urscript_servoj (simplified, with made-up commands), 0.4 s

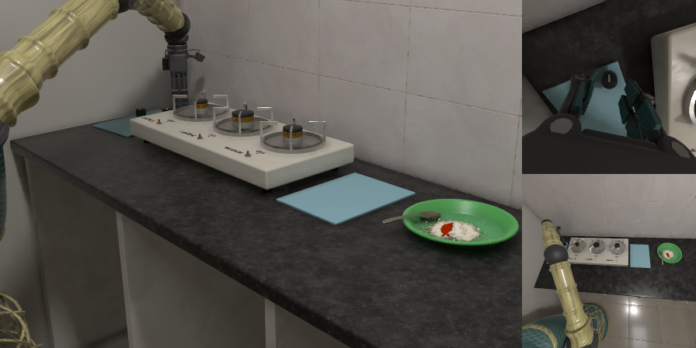R joints 120 -16 34 55 -23 -68 74, 870 228 75, -1 0 -100, -56 -83 0, 48. Torso joints 535. Base. Camera -346 -1612 597, 61 72 -34, 76 -65 -2
servoj([2.0956, -0.2813, 0.5946, 0.9570, -0.4028, -1.1925, 1.2909])
rq_move(146)
set_torso([0.535])
set_base([0.000, 0.000, 0.0000])

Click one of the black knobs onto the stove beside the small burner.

servoj([2.0622, -0.2908, 0.5724, 0.9629, -0.4028, -1.1523, 1.2991])
